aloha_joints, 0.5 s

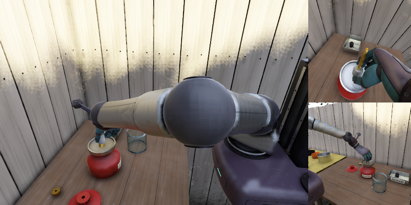R joints -50 66 -68 103 31 31 92, 575 -100 991, 40 -7 -91, -17 -99 0, 34, tips 15 23 125, 22 72 126, 3 72 125, -12 68 122, -27 69 109. Torso joints 769. Base. Camera 311 483 1457, 8 -88 -46, -100 -9 1
[-0.872, 1.161, -1.182, 1.794, 0.545, 0.534, 1.607, 0.35, 0.015, 0.023, 0.125, 0.022, 0.072, 0.126, 0.003, 0.072, 0.125, -0.012, 0.068, 0.122, -0.027, 0.069, 0.109, 0.769, 0.000, 0.000, 0.000]

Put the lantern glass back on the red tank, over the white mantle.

[-0.971, 1.066, -1.246, 1.940, 0.507, 0.537, 1.567, 0.46, 0.015, 0.017, 0.125, 0.021, 0.077, 0.126, 0.004, 0.076, 0.125, -0.012, 0.076, 0.122, -0.027, 0.078, 0.109, 0.769, 0.000, 0.000, 0.000]
